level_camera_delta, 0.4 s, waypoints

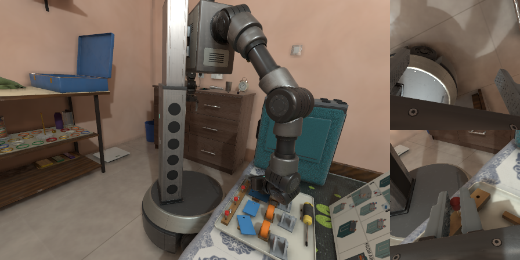R 281 429 716, -27 32 91, 96 0 28, 14. L -27 286 1523, 0 100 -1, 95 0 32, 110. Base. Camera 959, 2 29 96, 100 -6 0

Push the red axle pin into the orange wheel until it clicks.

R500475500501500500487 L499500500 B500500500
